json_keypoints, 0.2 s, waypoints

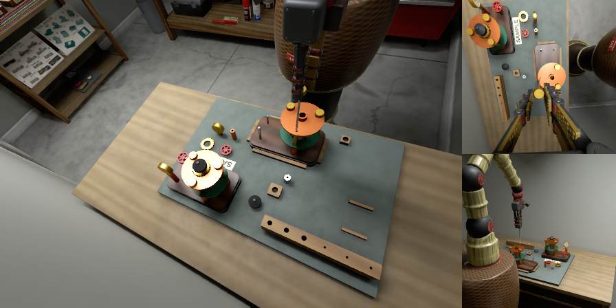R 462 224 328, 0 0 -100, -95 -32 0, 22. Base. Camera 753 421 668, -22 -47 -85, -72 67 -19
{"arm": {"points": [462.3, 224.5, 447.7, 482.1, 231.1, 327.7, 442.5, 217.7, 327.7]}, "base": [0.0, 0.0, 0.000]}

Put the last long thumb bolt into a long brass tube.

{"arm": {"points": [454.8, 223.5, 441.0, 471.2, 227.6, 321.1, 440.5, 217.3, 321.0]}, "base": [0.0, -0.1, 0.000]}
